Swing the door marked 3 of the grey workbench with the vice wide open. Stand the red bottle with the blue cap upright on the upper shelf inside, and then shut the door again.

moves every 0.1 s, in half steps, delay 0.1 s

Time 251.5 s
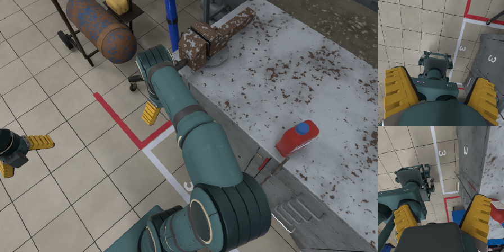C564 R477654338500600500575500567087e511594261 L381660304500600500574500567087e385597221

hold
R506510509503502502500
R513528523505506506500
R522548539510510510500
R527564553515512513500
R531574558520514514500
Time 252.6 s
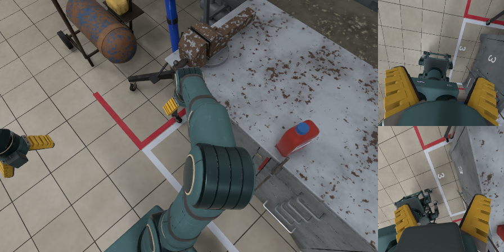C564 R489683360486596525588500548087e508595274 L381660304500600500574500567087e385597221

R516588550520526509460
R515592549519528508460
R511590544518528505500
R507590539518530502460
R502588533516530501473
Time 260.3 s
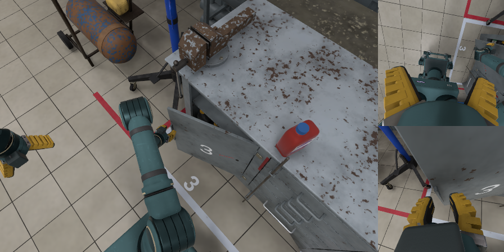C564 R462780378540562568586501448029e451666343 L381661304500600500574500567087e385597221

R523396501485526511500
R526396501484526513500
R530400499483526515500
R534402499481530516500
R537410496483530518500e571420457
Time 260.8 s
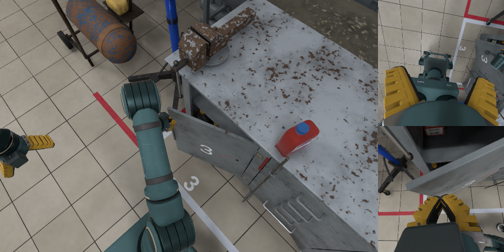C564 R468752378545575547572501430000e464635335 L381661304500600500574500567087e385597221

R537424496486530517500e570438461
R540436498486530517500
R544446511486530520500
R545460526488528521500
R546478549490526518500
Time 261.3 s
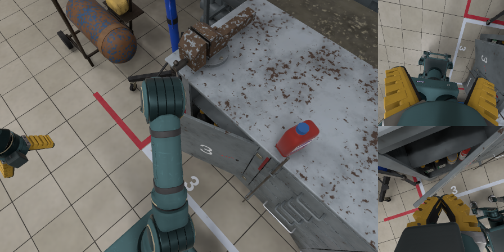C564 R479732377541588524550501413000e482619325 L381660304500600500574500567087e385597221

R545498565491524516500
R541520574493520514500
R538540575495516514500
R526560557499512509500
R515576535499508504500
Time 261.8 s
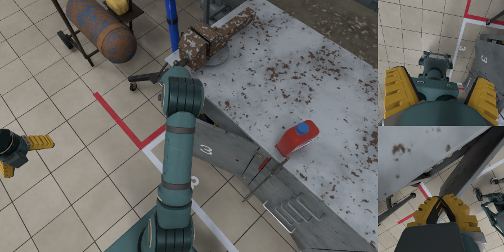C564 R490733394531595510530500405000e491628331 L381660304500600500574500567087e385597221

R503580507
R495576487502502501500
R487552467503504499500
R479528449501508498500
R474510429501512498500e466472489
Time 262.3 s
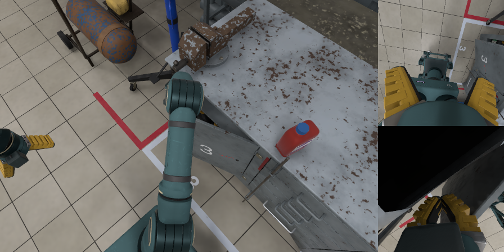C564 R491752395529595508525500403000e490641339 L381660304500600500574500567087e385597221

R470504409499514497500e461462483
R473500399499518497500e459458479
R478500395501522498500e461462478
R486500396501522496500
R493500393501524496500
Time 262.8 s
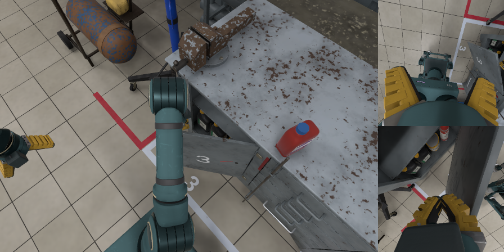C564 R484753371531595504510501401000e480631334 L381660304500600500574500567087e385597221

R502500395499524497500
R509500392498524496500
R516500395498524496500
R522500401499524497500
R524500412499522497500
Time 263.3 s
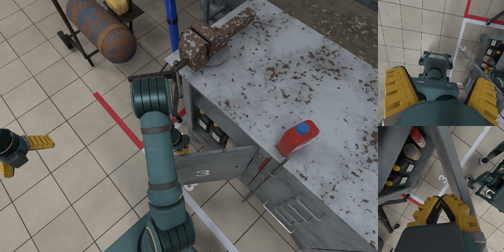C564 R485753342535594496488500401000e472624329 L381660304500600500574500567087e385597221

R525500425498520496500e464498492
R522500443499514497500e467502495
R518500459499510497500e478504497
R510500478498506499500e488502499
Re496502502
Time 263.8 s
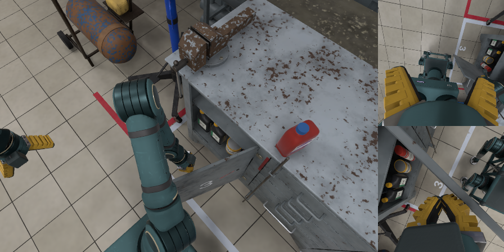C564 R490753324535593491473501404000e463624327 L381661304500600500574500567087e385597221

hold
hold
hold
R506500492
hold
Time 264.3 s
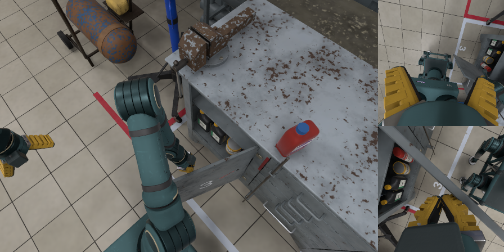C564 R490753323536593489471499404000e465624327 L381661305500600500574500567087e385597221

hold
hold
hold
hold
hold
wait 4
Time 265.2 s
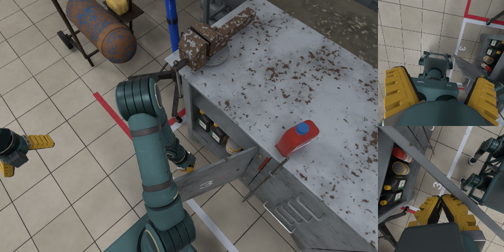C564 R490753323536593488471499404000e465624327 L381661305500600500574500567087e385597221

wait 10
R505478496
R506452502504498498500
R508422506503496495500
R510408510500496493540
R521404512496496488540
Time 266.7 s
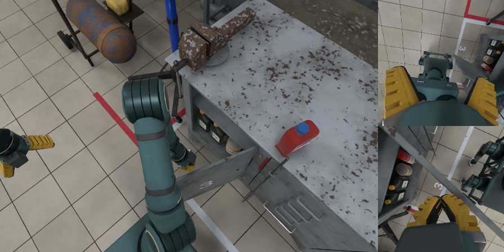C564 R491744323538592490472501404000e473615321 L381660304500600500574500567087e385597221

R532408510494496484540
R543408505494494477540
R552414502493492471540
R561418503493492468540
R567420505491492467540
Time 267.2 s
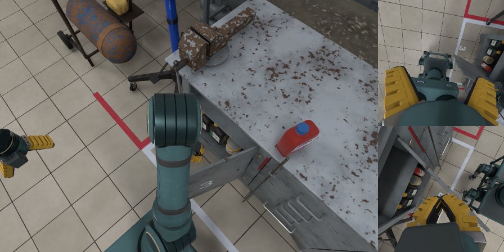C564 R501719325553584488477501403000e490601301 L381660304500600500574500567087e385597221

R571426505492492465540
R574428509493492464540
R576432513493492464533
R577438514493492464500
R579440516496492463500
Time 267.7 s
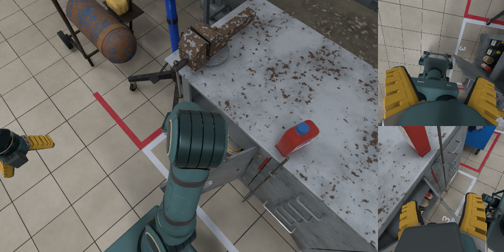C564 R520699327577563488485500401079e500597290 L381660304500600500574500567087e385597221

R581440517497492462500
R582442515496492463500
R582446515496492463500
R583448513497492462500
R583450513497492462500
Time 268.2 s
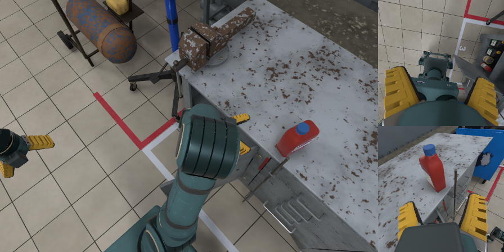C564 R542684330594535493492501400079e504597287 L381660304500600500574500567087e385597221

R583460511498494464500
R582472508498496467500
R567486505498496474500
R551496503499498480500
R529500500
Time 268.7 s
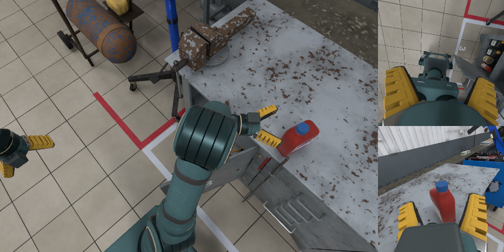C564 R563675333600505497497500400079e503599293 L381660304500600500574500567087e385597221

R510500500501500496500
hold
hold
R522502500
R544504499
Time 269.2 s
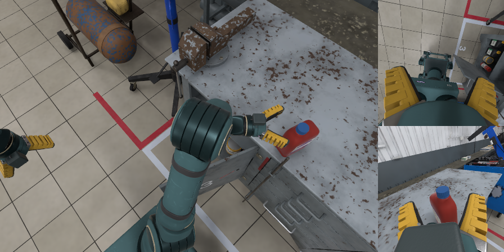C564 R567675332600500497497501400079e502601297 L381660304500600500574500567087e385597221

R557506498
R561506496
R557504495
R550502498
R543502498
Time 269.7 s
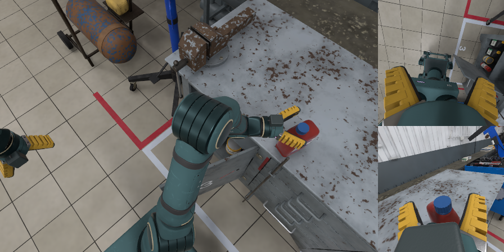C564 R581677332600500497497501400079e503604302 L381660304500600500574500567087e385597221

R533502498
R519502501
hold
hold
R498500499500500500460
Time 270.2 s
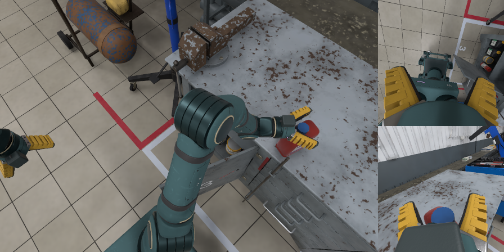C564 R589677331600500497497501400079e503606305 L381660304500600500574500567087e385597221

R500500500500500500460
R500500500500500500460
hold
hold
R500500500500500500460
R500500500500500500460
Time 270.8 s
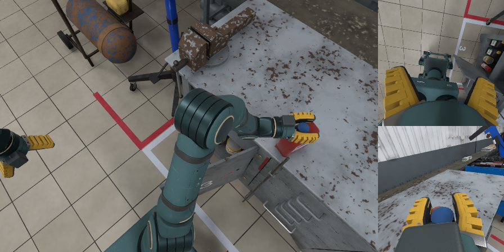C564 R589677331600500497497501400040e503606305 L381660304500600500574500567087e385597221

hold
hold
hold
hold
R499494502501500496500
R499490502500500493500
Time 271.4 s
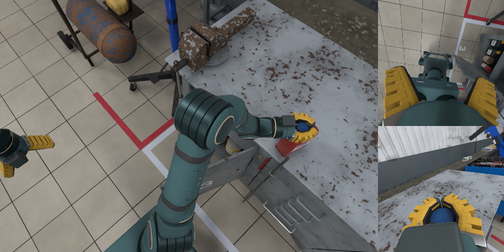C564 R589677331600500497497501400004e503606305 L381660304500600500574500567087e385597221

R500480500501500488500
R499472497502500487500
R499464497502500487500
R500454500502500487500
R500452500501500488500
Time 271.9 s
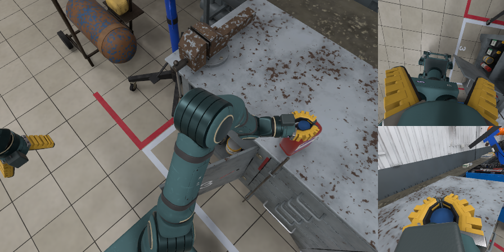C564 R589672331600491498498501400004e503606305 L381660304500600500574500567087e385597221

R501458498501500491500
R501474498
hold
hold
R484496506501496498500
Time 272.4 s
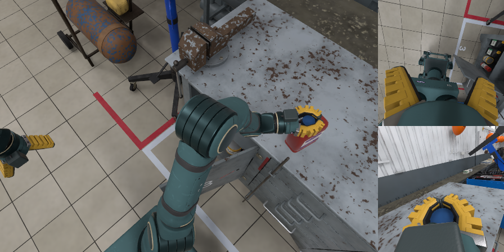C564 R589665331599485498498501400004e504603300 L381660304500600500574500567087e385597221

R465496515501492498500
R447498524501488498500
R435500528501486498500
R425502531501484498500
R417500533501482498500
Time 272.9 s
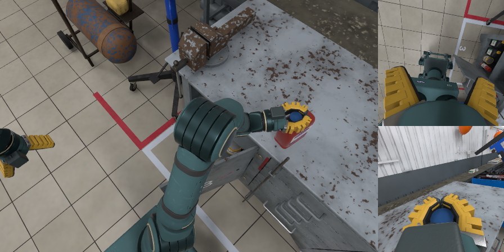C564 R578665336599485506506501400004e504601296 L381660304500600500574500567087e385597221

R410500535501480498500
R405498536501478498500
R404498534501478498500
R401498534501478498500
R398498532501478498500
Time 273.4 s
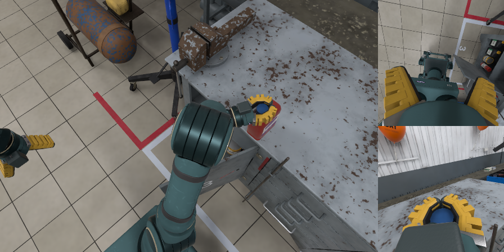C564 R554666346596484524525501403003e502599294 L381660304500600500574500567087e385597221

R396498531501478498500
R396502531501476498500
R396508531501476498500
R404520526501480498500
R414534523502482501500
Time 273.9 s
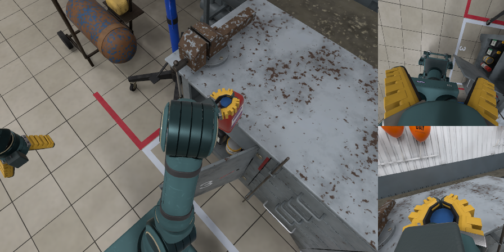C564 R526667354588484544545501411003e495599297 L381660304500600500574500567087e385597221

R430550520500484500500
R452562513500490500500
R473578508500494500500e421554572
R489590502e425568577
R496600499500498500500e434584581
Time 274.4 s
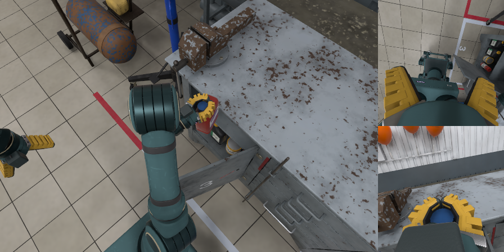C564 R510682359582483554555502417003e476608314 L381661304500600500574500567087e385597221

R498604499e448594579
R499606497
R499604497499498502500
R498602496
R498602496499496502500
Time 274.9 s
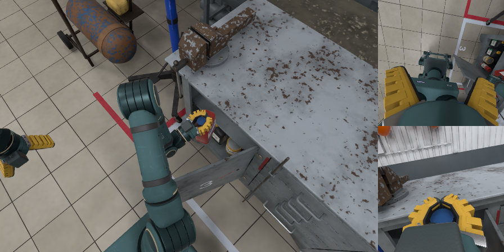C564 R509712359581482556557502418003e461636335 L381661304500600500574500567087e385597221

R499604497499496502500
R501602498499496502500
R506596499499496502500e481602516
R510588500499496502500e475594507
R515572506499496502500
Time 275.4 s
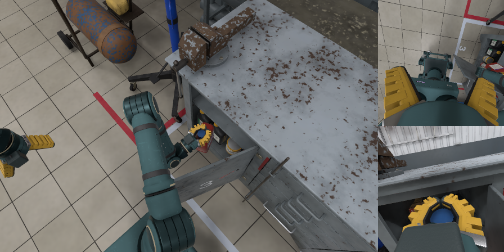C564 R509741359579483559560501420003e455667344 L381661304500600500574500567087e385597221

R523556513499496502500
R541542526500496500500
R553528539500496500500
R564516551
R567508554
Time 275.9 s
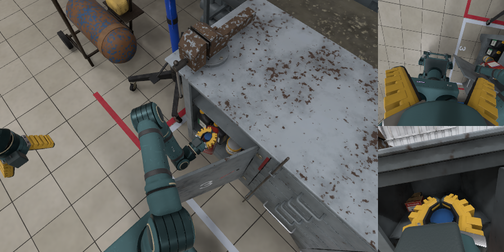C564 R518756364577482561563501422003e458684346 L381661304500600500574500567087e385596221

R567502554
R563500553499498502500
R561502552e558504508
R558506547
R554506545
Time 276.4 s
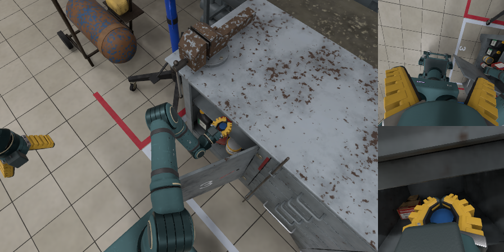C564 R536760379576483562563501422003e470688348 L381661304500600500574500567087e385597221

R548504540
R546500539
R544498538
R541496536
R538494533
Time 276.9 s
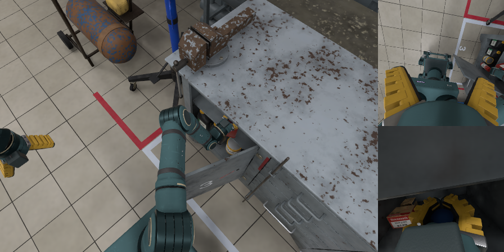C564 R550762390576483562563501422003e480693348 L381660304500600500574500567087e385597221

R537494530
R532496527
R524502521
R513510513
R505514506
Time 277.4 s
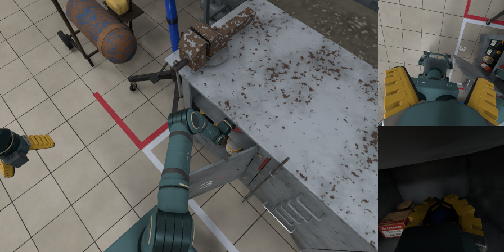C564 R559763397576483562563501423003e487697347 L381660304500600500574500567087e385597221

R501516503501498503540
R498512499501498503540
R497510498500500500540
R497510498500500500540
R495510497500500500540
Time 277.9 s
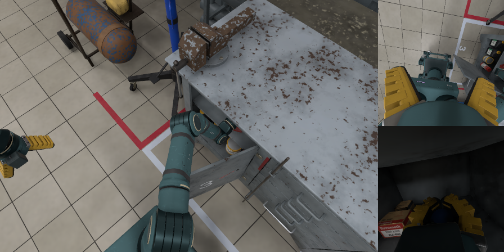C564 R560765398576484563564501423015e488699346 L381660304500600500574500567087e385597221

R498506496
hold
hold
hold
hold
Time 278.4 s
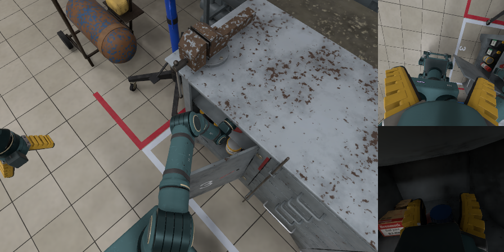C564 R560766398576484563564501423062e488700346 L381661304500600500574500567087e385597221

hold
hold
R483498486
R466496472
R453494463499500502500
R450492460498500503500
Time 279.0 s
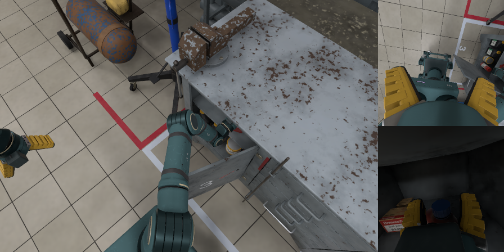C564 R555766394576484563564501423062e486698346 L381660304500600500574500567087e385597221

R445494457494498508500
R439494455490498510500
R432494454485496514500
R431494455481494521500
R436494459479494524500
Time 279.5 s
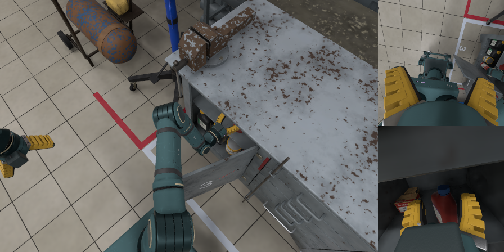C564 R538764382575498566566500425062e475687348 L381661304500600500574500567087e385597221

R440494464476494525460
R446490470476492525460
R448486474476490525460
R454480475475484522460
R463472477478478519463
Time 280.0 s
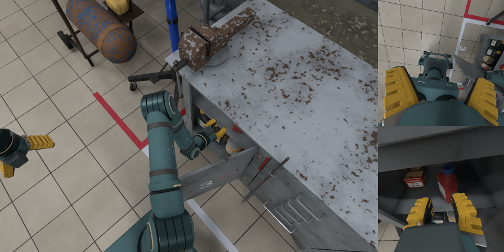C564 R522761373566530569572500431026e469667347 L381660304500600500574500567087e385597221

R470468477481474516500
R472464481483470515500
R478462482483468510500
R481462482484468509500
R482460483485466507500
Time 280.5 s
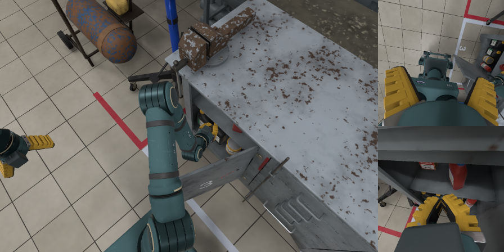C564 R514752367541550576588500452000e472648342 L381661304500600500574500567087e385597221

R484460484487466505500
R487462484488466504500
R487462484488464504500
R488466482489464502500
R489468478490464500500
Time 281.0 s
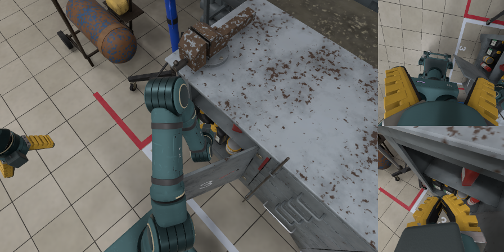C564 R510741362514561578599500483000e481632335 L381660304500600500574500567087e385597221

R490470476490464500500
R491474474492464502500
R491478474493464500500
R490478472493464500500
R490480469496462499500
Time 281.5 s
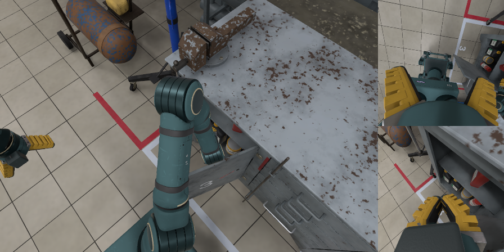C564 R507734355488567573599500516000e490621326 L381660304500600500574500567087e385597221

R491484467496462499500
R493486468496462499500
R491488467497462498500
R492490465498462499500
R493492464497464501500
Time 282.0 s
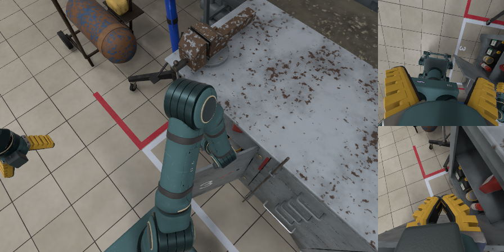C564 R504730346465570562587499550000e496615319 L381660304500600500574500567087e385597221

R493492464499464502500e508498496
R493494461500462500500
R492496458500462500500
R495496458498464499500
R496496456498462499500
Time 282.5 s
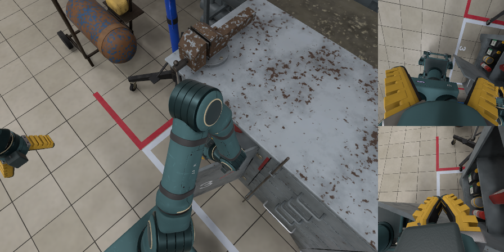C564 R502728335446570546565500576000e499615318 L381660304500600500574500567087e385597221

R498496453498462499500
R500498447497462498500
R504500442498464496500
R509502434497468493500
R515506428495476489500
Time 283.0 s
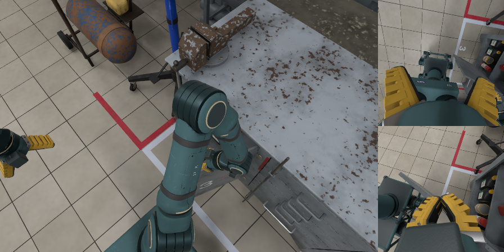C564 R503727321436573524535499594000e501614316 L381660304500600500574500567087e385597221

R526516423495486487500e510510507
R530528424494494484500
R525548442495498487500
R518564464497500491500
R505572489
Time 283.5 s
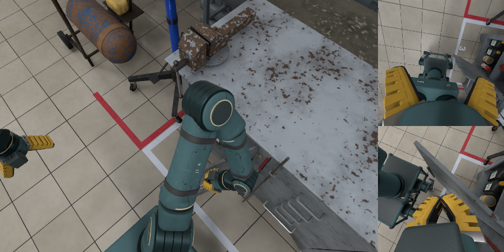C564 R509736302443581515526500597000e506620320 L381660304500600500574500567087e385597221

R499578502
R496572509
R495560511
R497532508
R499510502
